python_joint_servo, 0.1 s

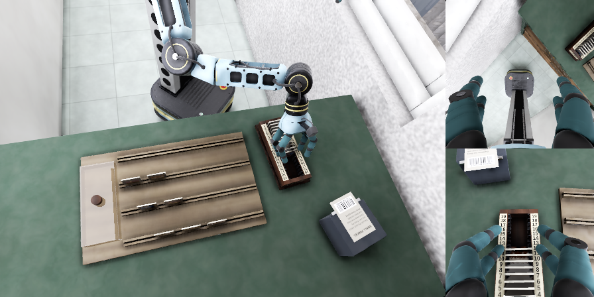R joints 42 36 -33 81 18 -85 148, 631 -385 83, 44 -37 -82, -65 -76 0, 55, tips 19 -36 131, 19 36 131, -19 35 131, -19 -35 131. L joints 120 6 -99 65 -61 98 -32, 494 -4 335, 0 0 -100, 0 -100 0, 112, tips 19 66 131, 19 -66 131, -19 -66 131, -19 66 131. Torso joints 678. Base. Camera 556 -771 759, -14 38 -92, 84 54 10
right.servo_j([0.735, 0.629, -0.568, 1.406, 0.319, -1.478, 2.589])
right.gripper.move(0.055)
right.move_thumb(0.019, -0.036, 0.131)
right.move_index(0.019, 0.036, 0.131)
right.move_middle(-0.019, 0.035, 0.131)
right.move_ring(-0.019, -0.035, 0.131)
left.servo_j([2.095, 0.106, -1.735, 1.127, -1.057, 1.705, -0.559])
left.gripper.move(0.112)
left.move_thumb(0.019, 0.066, 0.131)
left.move_index(0.019, -0.066, 0.131)
left.move_middle(-0.019, -0.066, 0.131)
left.move_ring(-0.019, 0.066, 0.131)
torso.move(0.678)
base.move(0.000, 0.000, 0.000)

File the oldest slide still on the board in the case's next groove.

right.servo_j([0.704, 0.717, -0.536, 1.510, 0.380, -1.521, 2.583])
right.move_index(0.019, 0.035, 0.131)
left.servo_j([2.095, 0.105, -1.735, 1.127, -1.057, 1.705, -0.558])
